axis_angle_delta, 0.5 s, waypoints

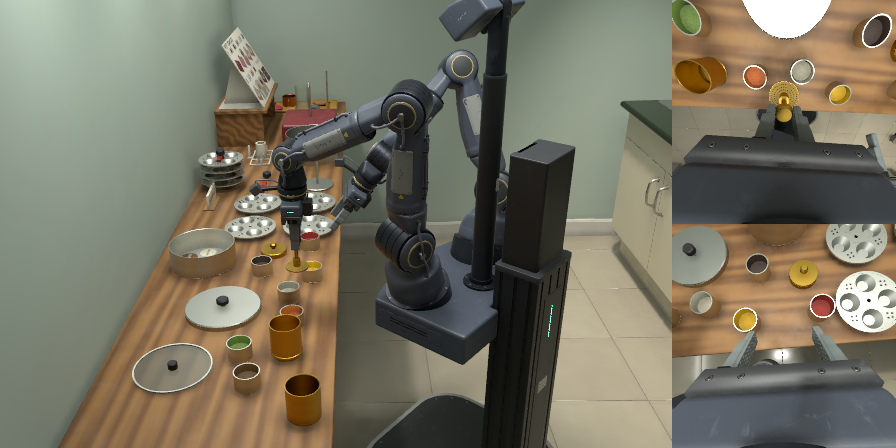R 394 85 137, 46 39 -80, 65 -76 0, 80. L 298 327 192, 0 -1 -100, 63 -78 0, 23. Base. Camera -790 1336 949, 62 -66 -43, -74 -68 -3

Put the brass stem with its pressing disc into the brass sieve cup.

right position: -0.4 -0.3 0.8; rotation: -0.63 0.76 0.18 1.9
left position: -8.2 11.6 0.5; rotation: 0.01 0.01 1.00 44.3; gripper: 1.2
base: 0.0 0.0 0.0
